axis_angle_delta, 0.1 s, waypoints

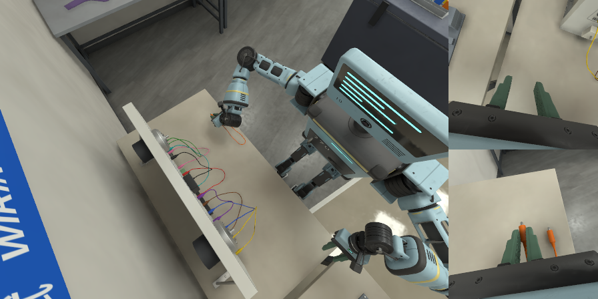R 367 -566 71, 11 -73 -67, -99 -15 0, 11. L 407 293 261, 42 4 -91, 8 -100 0, 40. Base. Camera 685 -2 1133, -21 -31 -93, -81 59 -1

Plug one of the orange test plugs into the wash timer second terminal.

right position: 1.7 0.3 7.1; rotation: -0.02 0.01 1.00 8.1; gripper: 0.0
left position: 0.0 -2.4 0.6; rotation: -0.07 0.69 0.72 6.1; gripper: 4.4
base: 0.0 0.0 0.0
